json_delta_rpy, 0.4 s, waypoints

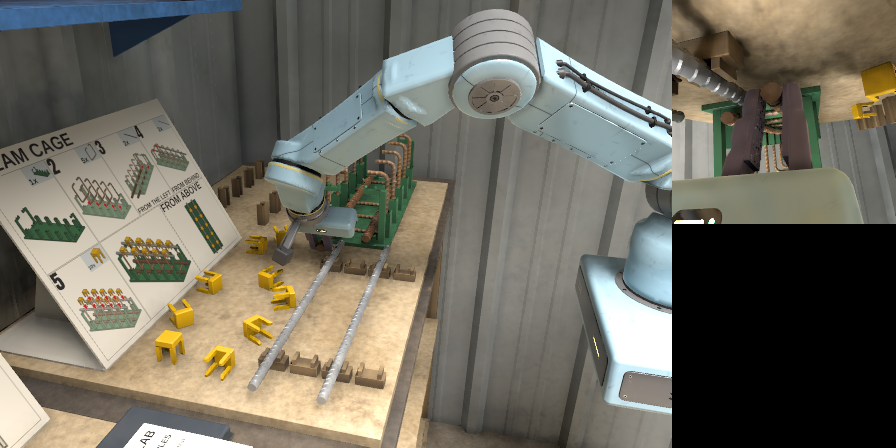R 641 14 48, 0 -50 -86, 100 -1 0, 15. Base. Camera 376 880 468, 24 -89 -39, -97 -26 0

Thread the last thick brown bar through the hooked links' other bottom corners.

{"arm": {"position": {"x": -0.6, "y": -9.7, "z": 0.7}, "rotation": {"roll": 0.3, "pitch": -0.2, "yaw": -1.4}, "grip": 0.00}, "base": {"forward": -0.4, "left": 0.0, "turn_left": 0.0}}
